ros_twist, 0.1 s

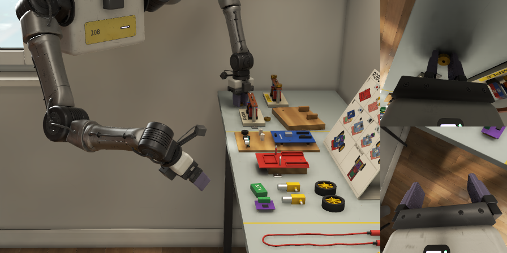R 596 -153 905, 6 66 -74, 99 -15 -5, 94. L 153 600 836, 0 0 -100, 27 96 0, 24. Base. Camera 1554 -1152 1557, -65 68 -35, 72 69 0

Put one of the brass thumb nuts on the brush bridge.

right_twist: {linear: {x: 0.000, y: 0.000, z: 0.000}, angular: {x: 0.00, y: 0.00, z: 0.00}}
right_gripper: {position: 0.094}
left_twist: {linear: {x: 0.009, y: 0.005, z: 0.060}, angular: {x: 0.00, y: 0.00, z: 0.09}}
left_gripper: {position: 0.000}
cmd_vel: {linear: {x: 0.000, y: 0.000}, angular: {z: 0.00}}
